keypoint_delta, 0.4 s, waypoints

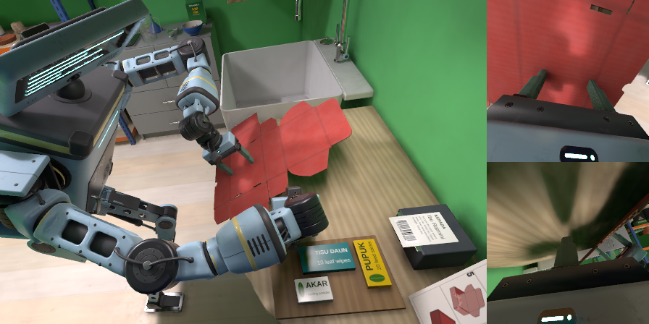R 39 621 468, -11 70 71, -99 -8 -9, 0. L -100 639 640, 51 86 0, -86 51 -2, 79. Base. Camera 1460, -10 69 71, 99 14 0

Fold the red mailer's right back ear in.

R500501511501501500501501500 L501512500494502499503500500 B500500500
